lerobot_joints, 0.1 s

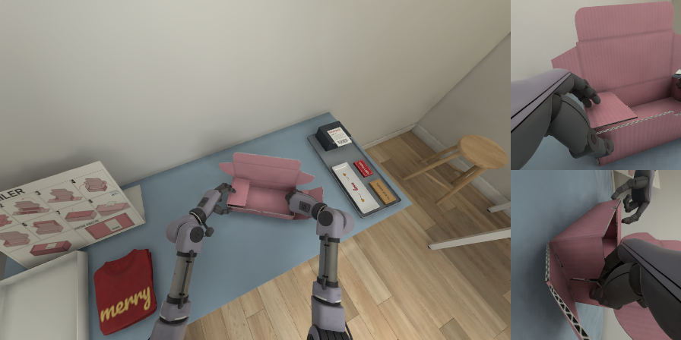R joints 5 -6 100 41 -68 -113, 542 -114 48, 72 8 -69, -6 100 5, 0, tips 11 43 124, 21 55 125, 5 54 125, -12 43 56, -28 40 51. L joints -11 -2 113 37 -44 -10, 483 145 72, 34 -54 -77, -91 -1 -40, 62, tips 15 -9 124, 24 -84 125, 5 -88 124, -11 -40 66, -27 -38 60. Torso joints 578. Base. Camera 226 9 794, 49 7 -87, 14 -99 0
{"right_j1.pos": 5.1, "right_j2.pos": -5.8, "right_j3.pos": 99.8, "right_j4.pos": 40.7, "right_j5.pos": -68.1, "right_j6.pos": -112.9, "right_grip.pos": 0, "right_thumb_x.pos": 11.2, "right_thumb_y.pos": 43.1, "right_thumb_z.pos": 123.5, "right_index_x.pos": 21.1, "right_index_y.pos": 55.0, "right_index_z.pos": 125.2, "right_middle_x.pos": 5.0, "right_middle_y.pos": 54.3, "right_middle_z.pos": 124.7, "right_ring_x.pos": -11.8, "right_ring_y.pos": 43.1, "right_ring_z.pos": 55.9, "right_little_x.pos": -27.7, "right_little_y.pos": 40.1, "right_little_z.pos": 50.6, "left_j1.pos": -10.5, "left_j2.pos": -2.2, "left_j3.pos": 112.5, "left_j4.pos": 37.4, "left_j5.pos": -43.7, "left_j6.pos": -9.7, "left_grip.pos": 64, "left_thumb_x.pos": 14.9, "left_thumb_y.pos": -9.5, "left_thumb_z.pos": 124.3, "left_index_x.pos": 23.8, "left_index_y.pos": -83.7, "left_index_z.pos": 125.4, "left_middle_x.pos": 5.0, "left_middle_y.pos": -88.5, "left_middle_z.pos": 124.4, "left_ring_x.pos": -11.3, "left_ring_y.pos": -40.2, "left_ring_z.pos": 66.2, "left_little_x.pos": -27.0, "left_little_y.pos": -37.5, "left_little_z.pos": 59.7, "t1.pos": 577.8, "forward.pos": 0.0, "left.pos": 0.0, "turn_left.pos": 0.0}

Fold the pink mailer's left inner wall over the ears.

{"right_j1.pos": 5.4, "right_j2.pos": -5.7, "right_j3.pos": 98.7, "right_j4.pos": 40.5, "right_j5.pos": -68.2, "right_j6.pos": -112.9, "right_grip.pos": 0, "right_thumb_x.pos": 19.5, "right_thumb_y.pos": 75.5, "right_thumb_z.pos": 105.9, "right_index_x.pos": 20.1, "right_index_y.pos": 38.2, "right_index_z.pos": 117.5, "right_middle_x.pos": 5.0, "right_middle_y.pos": 37.2, "right_middle_z.pos": 115.6, "right_ring_x.pos": -11.7, "right_ring_y.pos": 43.2, "right_ring_z.pos": 55.9, "right_little_x.pos": -27.4, "right_little_y.pos": 39.7, "right_little_z.pos": 51.0, "left_j1.pos": -10.2, "left_j2.pos": -2.3, "left_j3.pos": 111.5, "left_j4.pos": 36.8, "left_j5.pos": -44.7, "left_j6.pos": -8.9, "left_grip.pos": 60, "left_thumb_x.pos": 14.7, "left_thumb_y.pos": -10.8, "left_thumb_z.pos": 124.3, "left_index_x.pos": 24.0, "left_index_y.pos": -83.0, "left_index_z.pos": 125.4, "left_middle_x.pos": 5.0, "left_middle_y.pos": -83.5, "left_middle_z.pos": 125.4, "left_ring_x.pos": -11.3, "left_ring_y.pos": -40.2, "left_ring_z.pos": 66.9, "left_little_x.pos": -27.0, "left_little_y.pos": -37.6, "left_little_z.pos": 60.5, "t1.pos": 576.7, "forward.pos": 0.0, "left.pos": 0.0, "turn_left.pos": 0.0}
